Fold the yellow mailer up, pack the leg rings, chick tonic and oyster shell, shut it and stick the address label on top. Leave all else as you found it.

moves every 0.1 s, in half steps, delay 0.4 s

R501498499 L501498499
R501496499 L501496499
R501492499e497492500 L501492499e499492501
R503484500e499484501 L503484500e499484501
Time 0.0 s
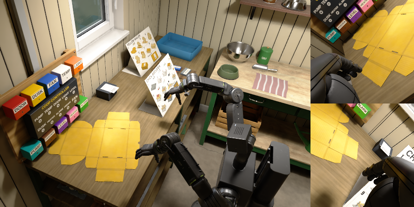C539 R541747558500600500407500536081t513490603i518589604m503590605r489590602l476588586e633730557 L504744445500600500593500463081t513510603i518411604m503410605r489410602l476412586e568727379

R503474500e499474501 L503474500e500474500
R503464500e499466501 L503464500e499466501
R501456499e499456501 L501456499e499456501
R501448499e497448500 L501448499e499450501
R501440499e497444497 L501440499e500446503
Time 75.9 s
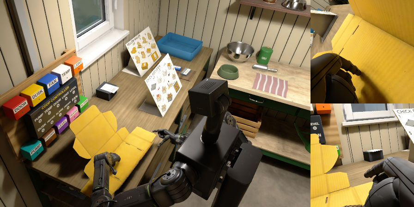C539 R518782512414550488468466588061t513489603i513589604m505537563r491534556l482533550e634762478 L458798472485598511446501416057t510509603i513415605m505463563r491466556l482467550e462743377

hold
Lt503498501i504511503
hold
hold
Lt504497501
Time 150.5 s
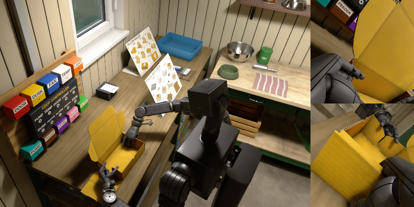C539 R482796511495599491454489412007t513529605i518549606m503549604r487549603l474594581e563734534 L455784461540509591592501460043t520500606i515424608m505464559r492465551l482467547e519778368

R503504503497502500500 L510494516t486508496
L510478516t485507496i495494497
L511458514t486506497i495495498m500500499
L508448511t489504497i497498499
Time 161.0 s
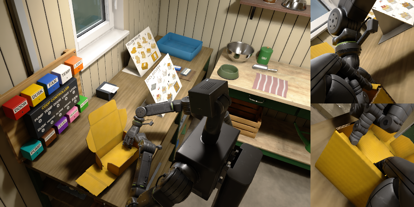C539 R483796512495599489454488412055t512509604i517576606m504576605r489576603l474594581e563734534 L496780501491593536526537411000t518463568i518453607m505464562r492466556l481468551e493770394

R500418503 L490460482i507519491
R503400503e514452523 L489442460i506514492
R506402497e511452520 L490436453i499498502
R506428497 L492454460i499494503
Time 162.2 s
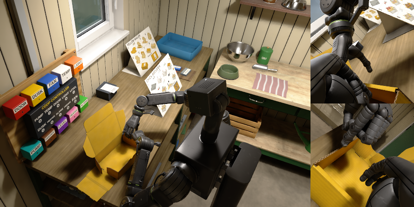C539 R483776513495599489454488412055t512509604i517576606m504576605r489577602l474594581e567724539 L492769495491595531526533409000t518464568i515464603m505464562r492466556l481468551e488768393

R500500494 L501500496
L500500494
hold
hold
hold
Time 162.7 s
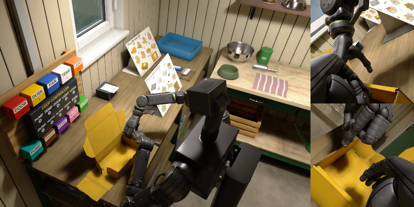C539 R483776513495599489454488412055t512509604i517576606m504576605r489577602l474594581e567724539 L493769495491595531526533409000t518464568i515463603m505464562r492466556l481468551e488768393

hold
Le477486500
Le453470498
Le438458500
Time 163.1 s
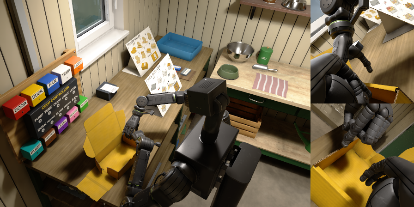C539 R483776512495599489454488412055t512509604i517576606m504576605r489577602l474594581e567724539 L492769494491595531526533409000t518464568i515463603m505464562r492466556l481468551e488768393

Le448462498
hold
R503498497
hold
hold
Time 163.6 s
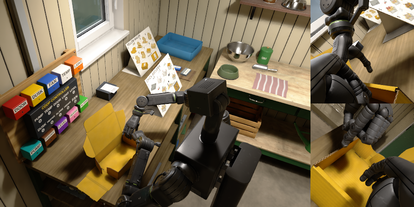C539 R483776512495599489454488412055t512509604i517576606m504576605r489577602l474594581e567724539 L493769494490595531526533409000t518464568i515463603m505464562r492466556l481468551e482764392

hold
Li499496502
Lt500499502i499492502
Lt499501514i498481504
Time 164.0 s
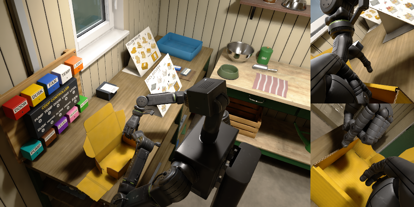C539 R483776512495599489454488412055t512509604i517576606m504576605r489577602l474594581e567724539 L492769494491595531526533409000t518464568i515463603m505464562r492466556l481468551e479761392

Lt497516532i498466503l500499499
Lt495540533i498459499
Lt496543521i500467496l501499500
Lt498530506l501500500
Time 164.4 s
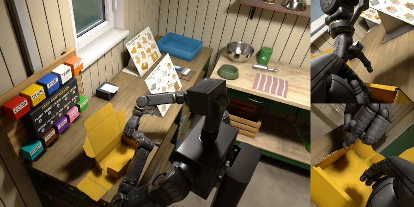C539 R483776512495599489454488412055t512509604i517576606m504576605r489577602l474594581e567724539 L492769494491595531526533409000t518463569i514458605m505464562r492466556l481468551e479761392

Lt499515499
Lt499507499
Lt500504499
hold
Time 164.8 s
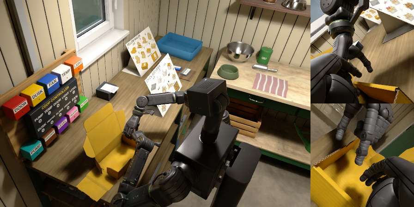C539 R483776512495599489454488412055t512509604i517576606m504576605r489577602l474594581e567724539 L492769494491595531526533409048t513500605i512415605m505464562r492466556l482467550e479761392

hold
Rt500495501i498503500m500492498r500492499l501494504 L489498489503498494500
Rt500482500i495511499m501463474r501461478l505462508 L478496477504494487500
Rt500482499i496512498m501462462r502458456l508441489 L456492459507488476500
Rt501487498m502475466r500471457l507450465 L441490446510484468500
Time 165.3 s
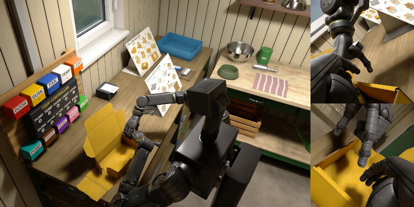C539 R483776512495599489454488412055t512509604i517576606m504576605r489577602l474594581e567724539 L492769494491595531526533409061t513511603i513411604m505464562r492466555l482467550e479761392

Rr501493475l503475464 L430488437513482462500
R500496494m500498494r501500495 L427490434513482462500
R496484487501508499500t500499500m500500495r501500498l500500493 L427492434513480462500
R487474476504518499500l500500496 L427494434513480462500e489474412
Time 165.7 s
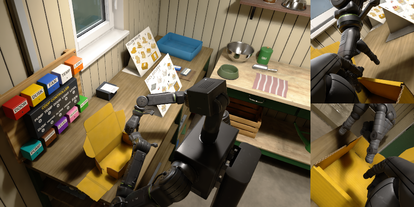C539 R483776512495599489454488412058t512493604i513587604m505539575r490535571l481545583e567724539 L488769490498594533533532411061t513511603i513411604m505464562r492466555l482467550e478761388

R480476463506530497500r500500498 L427496434514480461500
R472484452506540494500 L427498434514480461500
R469492446506546494500 L427504434514480461500
R468496442506548494500 L427506434513480462500
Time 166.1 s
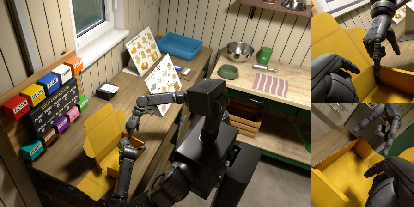C539 R483775511495599490452488413061t513490603i513589604m505537563r492533557l482532552e567724540 L476767480515590541549529418061t513511603i513411604m505464562r492466555l482467550e476759373

R468498442506548494500 L427510434513480462500
R469500443506548494500e460478491 L428512436513482462500
R472514449506542494500e456486487 L430512434513482462500
R478534457504536496500 L431516436513482462500
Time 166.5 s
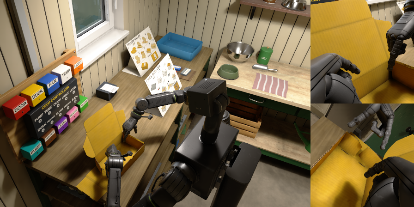C539 R478772504496600494433494426061t513490603i513589604m505537562r492533556l482532550e566721540 L464767469529581551565522427061t513511603i513411604m505464562r492466555l482467550e475754358

R486570472503524497500 L437532442512482466500
R494596486 L447550452510484470500
R500610497 L462576467507488479500
R503604500 L479592481504492484500
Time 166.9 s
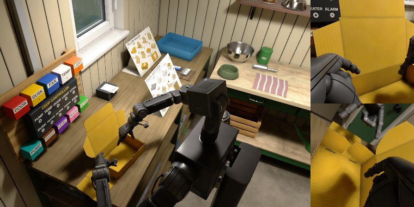C539 R473774495499600499416499446061t513490603i513589604m505537562r492533556l482532550e560718539 L452768459541569560576511436061t513511603i513411604m505464562r492466555l482467550e476748347

R504584501 L499584501503494492500
R503560500e492526486 L511562514
R504540501 L514534517
R503524500
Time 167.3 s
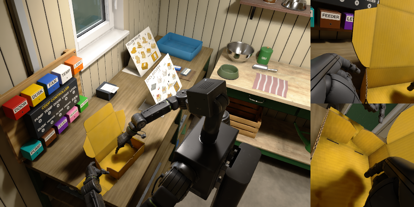C539 R471789493500600500412500453061t513490603i513589604m505537562r492533556l482532550e556724535 L443777451546558568582502443061t513511603i513411604m505464562r492466555l482467550e477746342

R506518500
hold
hold
hold
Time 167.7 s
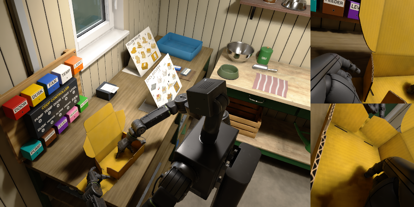C539 R471799493500600500412500453062t513489603i513589603m505537562r492533556l482532550e555730533 L444787453546556569583500444061t513511603i513411604m505464562r492466555l482467550e480752346

hold
Rt501502501i501500500 L500498503
L499498504
Ri502498501
Rt502503501i502497501
Ri502495502
Ri501494502
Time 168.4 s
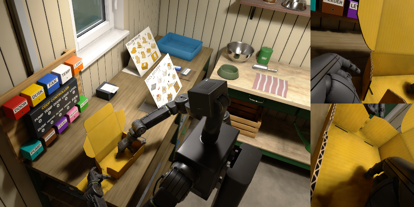C539 R471799492499600500412499453062t512488603i512589603m505537562r492533556l482532550e555730533 L444788453546556569583500445061t513511603i513411604m505464562r492466555l482467550e480752346

Ri501493502
Ri501492502
Rt501504502i501491503
Rt501505502i501489503
Ri501488503 L501500504
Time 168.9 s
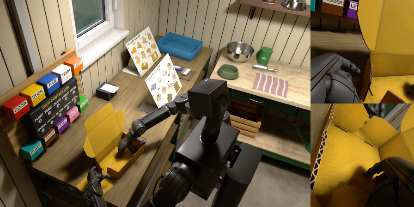C539 R471799493499600500412499453062t513488603i513588604m505537562r492533556l482532550e555730533 L444788453546556569583500444061t513511603i513411604m505464562r492466555l482467550e480752347

L507500510
Rt501506502i501488503 L514500523
Rt502506502 L524498536
L532498547
Rt502507502 L535498553
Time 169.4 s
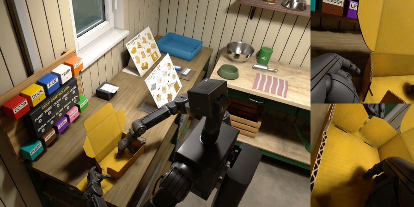C539 R471799492499600500412499453062t512488603i513587604m505537562r492533556l482532550e555730533 L444788454546556569583500445061t513511603i513411604m505464562r492466555l482467550e480752347

L532500550
Ri502488503 L522498534
Rt502508503 L513500518
hold
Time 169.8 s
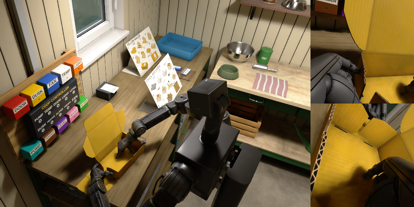C539 R471799492499600500412499453062t513488603i513587604m505537562r492533556l482532550e555730533 L448788459546556569583500444061t513511603i513411604m505464562r492466555l482467550e480754349

L503500503
Rt501508503
L500500497
Rt501509503 L492500486t501499500
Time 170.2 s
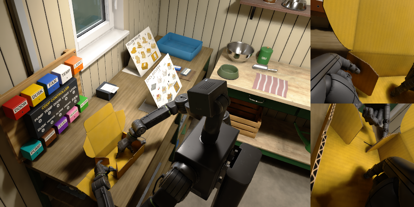C539 R471799492499600500412499453062t513488603i513587604m505537562r492533556l482532550e555730533 L451788464546556569583500445061t512511603i513411603m505464562r492466555l482467550e481757353

L482500473i501501500
L475500463i501502501
L471498456i500500501
L465490450500502503500t500501500i500499500
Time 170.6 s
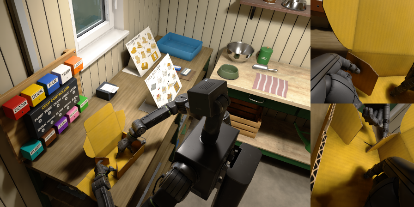C539 R471799492499600500412499453061t513488603i513587604m505537562r492533556l482532550e555730533 L451788464546556569583500444061t512510603i513411604m505464562r492466555l482467550e481757353

L462484447500506506500
L469482457497516514500
Rt502509503 L479486470497524523500i499498499
Ri501488503 L489488483496532530500
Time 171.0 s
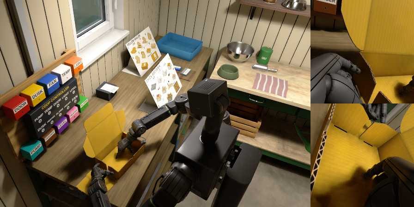C539 R471798493499600500412499453061t513489603i513588604m505537562r492533556l482532550e555730533 L447788458546556569583500444060t513510603i513412604m505464562r492466555l482467550e480754350

L492488489496534532500
Rt502510503 L493488490496536532500i500497499
L493488490496536532500
L494490491496536532500
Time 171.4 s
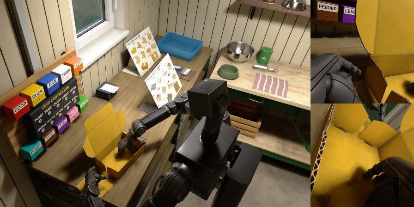C539 R471798492499600500412499453061t513489603i513587604m505537562r492533556l482532550e555730533 L442785451547561564577507437060t513511603i513414605m505464562r492466555l482467550e479750346

L494490491494534534500
L494490491495534535500
Rt501510503 L493488490495536535500
L494488489496536532500
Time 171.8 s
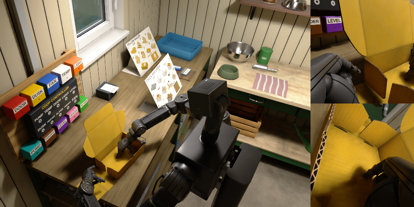C539 R471798492499600500412499453061t513489603i513587604m505537562r492533556l482532550e555730533 L441783448546571552560518422060t513511603i513413604m505464562r492466555l482467550e477750347

L494490489496536532500
L496490490496534532500
L496490490496534532500
L496490490494536534500
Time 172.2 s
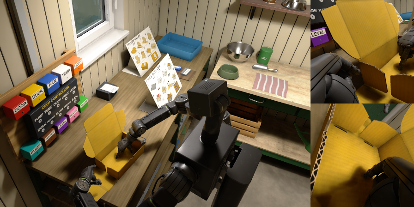C539 R471798492499600500412499453061t513489603i513587604m505537562r492533556l482532550e555730533 L439782446540582542538526411061t513511603i513412604m505464562r492466555l482467550e475749349

Rt502511502 L496490490494536534500
L496490490494536534500
L496490490496534532500
L496490490496534532500
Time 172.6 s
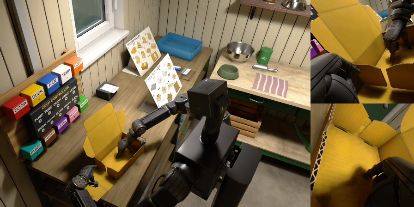C539 R471798492499600500412499453061t513489603i513587604m505537562r492533556l482532550e555730533 L438781444531589532514529405061t513511603i513412604m505464562r492466555l482467550e473747351

Rt502511503 L496490490496534532500
L496492490496528527500
L497494494497522520500
L499498496
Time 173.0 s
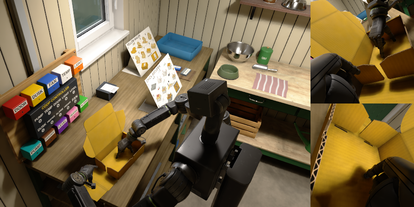C539 R471798493499600500412499453061t513489603i513588604m505537562r492533556l482532550e555730533 L437779442519595524489527404061t513511603i513412604m505464562r492466555l482467550e470745352

hold
L500500500
hold
hold
